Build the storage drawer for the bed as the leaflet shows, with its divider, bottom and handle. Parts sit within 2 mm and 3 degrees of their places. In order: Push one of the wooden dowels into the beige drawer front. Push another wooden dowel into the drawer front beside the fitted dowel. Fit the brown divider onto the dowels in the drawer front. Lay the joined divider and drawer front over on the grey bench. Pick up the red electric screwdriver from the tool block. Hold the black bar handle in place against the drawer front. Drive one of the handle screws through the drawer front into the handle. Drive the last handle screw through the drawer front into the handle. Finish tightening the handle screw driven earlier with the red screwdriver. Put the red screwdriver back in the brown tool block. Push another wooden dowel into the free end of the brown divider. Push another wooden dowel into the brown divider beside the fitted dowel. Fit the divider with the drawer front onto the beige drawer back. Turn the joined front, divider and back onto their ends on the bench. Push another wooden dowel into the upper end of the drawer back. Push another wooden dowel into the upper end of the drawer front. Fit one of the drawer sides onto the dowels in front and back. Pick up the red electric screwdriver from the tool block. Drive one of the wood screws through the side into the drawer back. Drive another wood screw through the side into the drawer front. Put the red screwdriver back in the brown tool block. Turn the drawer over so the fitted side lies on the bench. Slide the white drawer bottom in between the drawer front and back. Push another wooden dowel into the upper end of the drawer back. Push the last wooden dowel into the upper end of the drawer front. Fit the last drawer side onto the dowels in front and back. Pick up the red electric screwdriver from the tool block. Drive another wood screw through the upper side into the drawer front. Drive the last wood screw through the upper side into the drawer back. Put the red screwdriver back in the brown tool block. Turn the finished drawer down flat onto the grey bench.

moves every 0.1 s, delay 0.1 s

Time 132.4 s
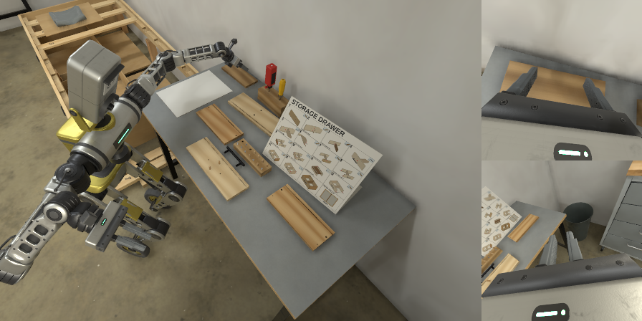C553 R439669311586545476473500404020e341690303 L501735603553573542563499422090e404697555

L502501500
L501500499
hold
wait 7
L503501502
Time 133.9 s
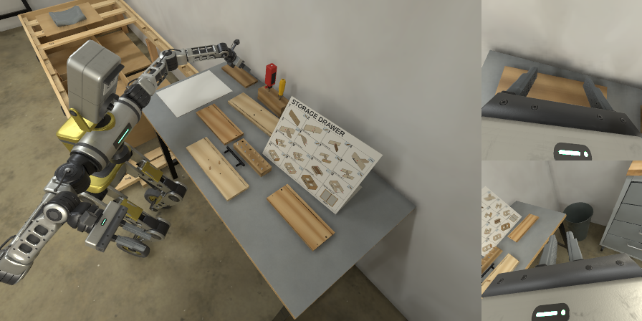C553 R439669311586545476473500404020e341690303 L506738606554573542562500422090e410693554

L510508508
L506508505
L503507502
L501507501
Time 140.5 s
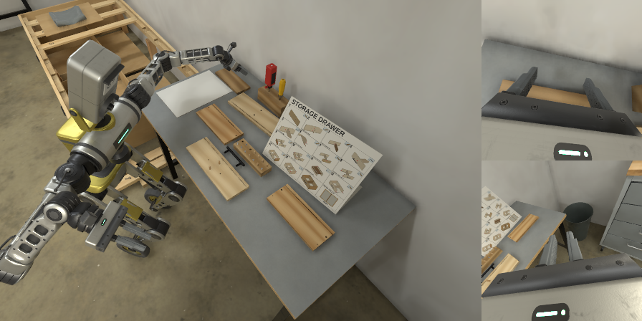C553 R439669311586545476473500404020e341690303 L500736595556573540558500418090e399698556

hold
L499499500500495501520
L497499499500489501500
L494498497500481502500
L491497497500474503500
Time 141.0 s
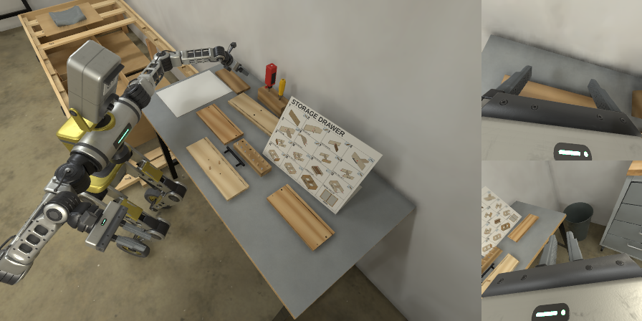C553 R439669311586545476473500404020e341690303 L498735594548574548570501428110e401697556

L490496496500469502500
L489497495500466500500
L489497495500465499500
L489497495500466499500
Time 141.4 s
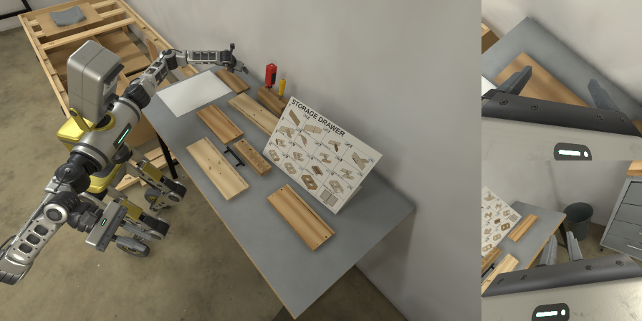C553 R439669311586545476473500404020e341690303 L494734592519574564595502469110e411692553

L489496494501466499500
L488496493501466499500
L489496492502466499500e532487480
L489497492503467499500e533490479
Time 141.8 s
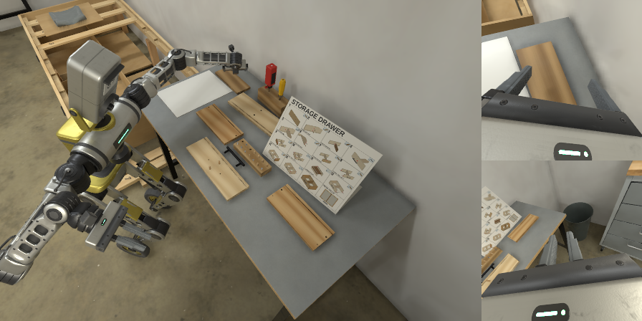C553 R439669311586545476473500404020e341690303 L489732589487573567598501519110e424688546

L490497493503469500500
L490504493503474502500
L494510495502482502500
L497515497501490501500
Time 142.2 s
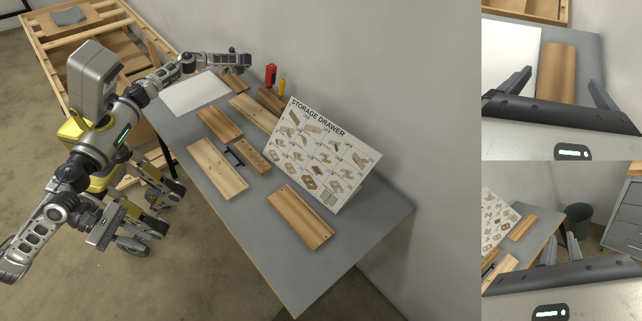C553 R439669311586545476473500404020e340689303 L486733587463570561585500552110e434687539

L499514500501496500500
L500511500
hold
L500502500
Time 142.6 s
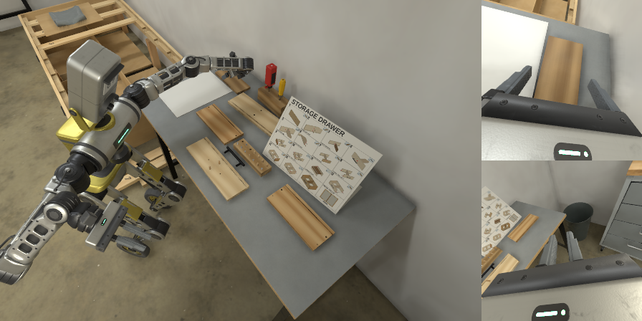C553 R439669311586545476473500404020e340689303 L485738586459569559582500557110e439690535

hold
hold
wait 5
L500502500
L500504500
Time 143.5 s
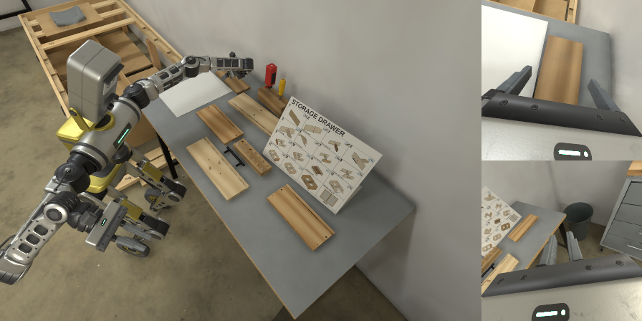C553 R439669311586545476473500404020e340689303 L485738586459569559582500557110e438690536

L500508500
L500511500
L500513500499500500500
L500512500499499500500
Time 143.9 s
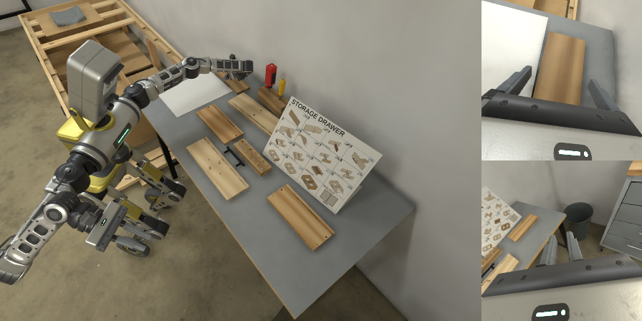C553 R439669311586545476473500404020e340689303 L485743586459570559582500557110e439692535

L500509500
L500506500500500500460
L500503500500500500460
L500501500500500500460
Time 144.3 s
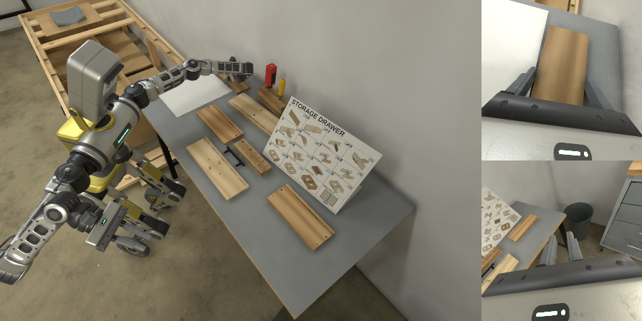C553 R439669311586545476473500404020e340689303 L485745586459570559582500557092e440693534

L500501500500500500490
L500500500500500500490
L500496501500500500490
L500490500
L500480499500500499500
L501472497499501496500
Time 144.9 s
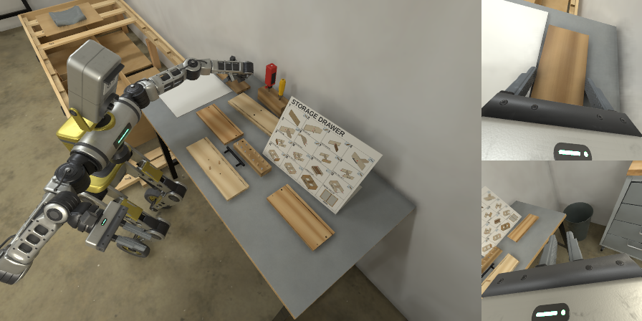C553 R439669312586546476473500404020e340690303 L485743586459570558582500557093e439691535

L503468490498503491500
L504468482497505485500
L504470471494506479500
L503471461491506476500
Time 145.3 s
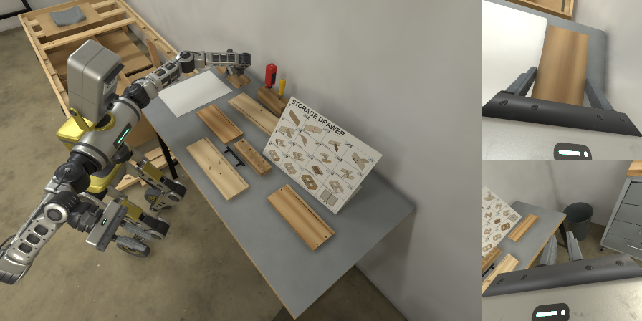C553 R439669311586545476473500404020e340690303 L486730581475578557584488553093e426686545

L503473453489506476500
L502474449487505476500
L500477445485504478500
L498479443484504480500
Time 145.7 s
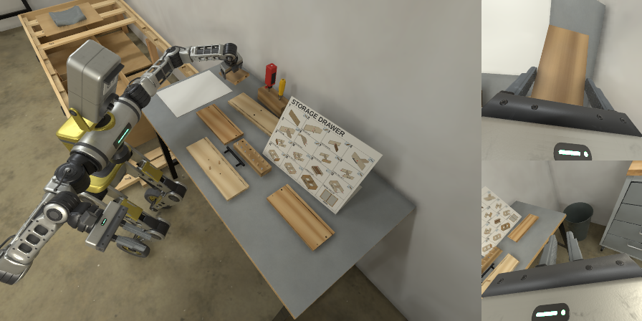C553 R439669311586546476473500404020e340690303 L487718561510589544580467550093e413689552

L498482441484504483500
L497484440483503485500
L496486440483503488500
L495487439483504489500
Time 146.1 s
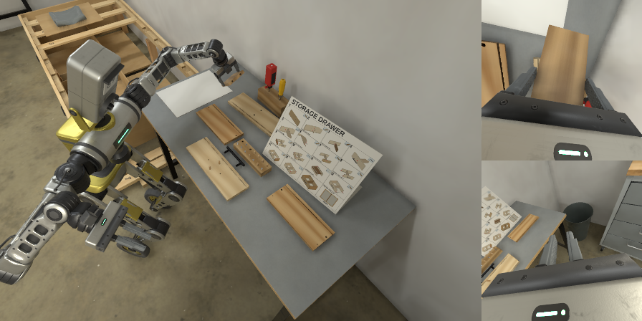C553 R439669311586546476473500404020e340690303 L486711536534591522573460555093e409691554

L494489439483504491500
L492490439483503492500
L492491438483503494500
L492492438484504496500
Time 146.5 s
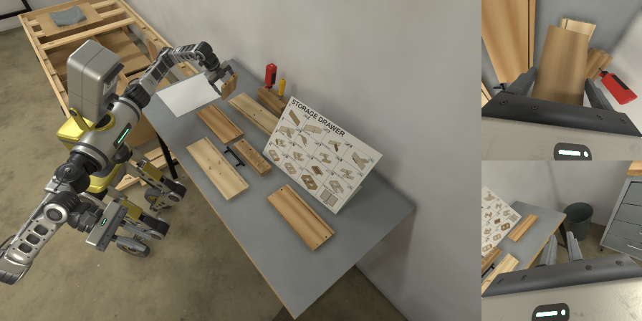C553 R439669311586545476473500404020e340690303 L483706511547588498570464561093e409690554

L491493438485504497500
L490494438485504497500
L490494438485504498500e514488492
L490495439486504500500e517484491
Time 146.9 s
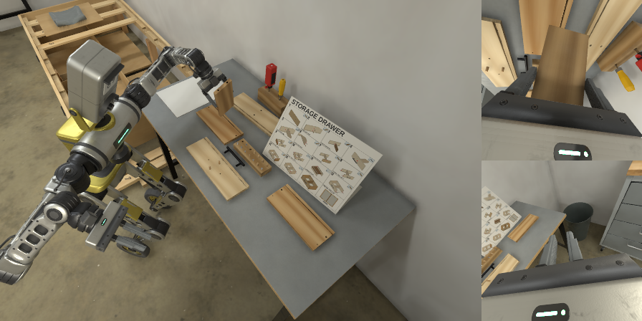C553 R439669311586545476473500404020e340689303 L479703486551583477572474564093e415687552

L489495439487504500500e520482488
L489497439488505501500e523482485
L488497439489505502500
L488498440489504502500
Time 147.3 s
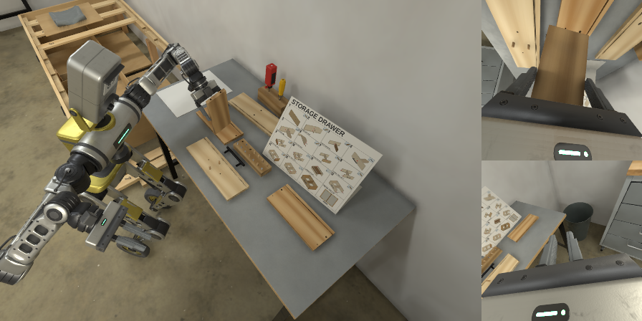C553 R439669311586545476473500404020e341690303 L474702460549578460576485563093e424679545

L488499440489504502500
L488500442490505503500e527482472
L490504451493504503500
L492508463495503502500
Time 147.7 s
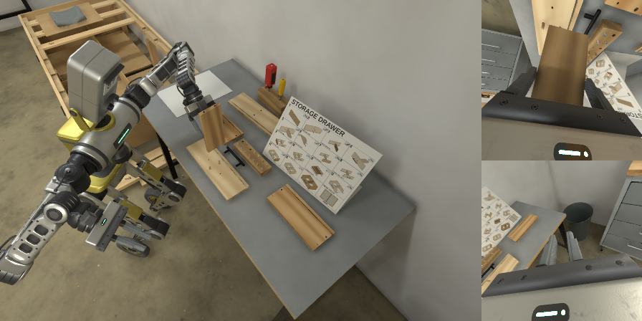C553 R439669311586546476473500404020e341690303 L469702436543573447580496560093e435672534

L495513478
L498515490498501501500
L500513497
L500509500
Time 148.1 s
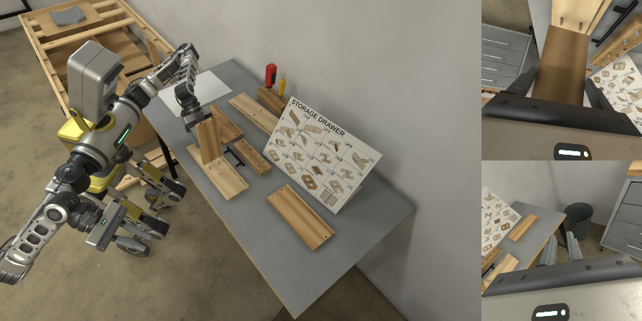C553 R439669311586545476473500404020e341690303 L467707428541572443581500558093e439673531

L500504500
hold
hold
hold
hold
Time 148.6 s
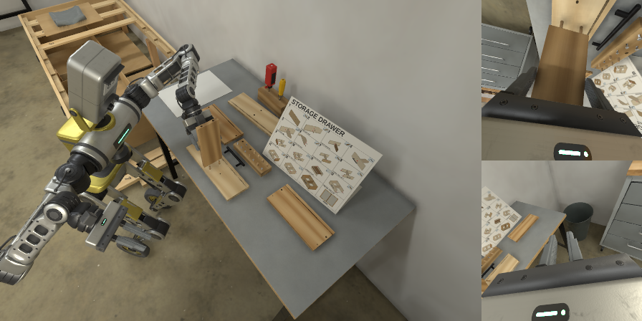C553 R439669311586545476473500404020e341690303 L468709428541572443581500558093e439673531

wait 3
L500501499
L501503498
L502505497
L501507497499500499500
L500508498
